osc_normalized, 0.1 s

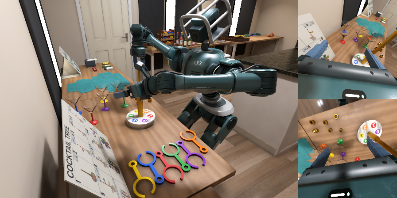R 395 -139 281, 0 0 -100, 0 100 0, 110. L 569 157 283, 40 -84 -37, -90 -43 -1, 110. Base. Camera 754 776 566, -37 -81 -46, -90 43 -2

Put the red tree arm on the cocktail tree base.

[0.000, 0.000, 0.000, 0.000, 0.000, 0.000, -1.00, 0.000, 0.000, 0.000, 0.000, 0.000, 0.000, -1.00, 0.057, 0.000, 0.008]
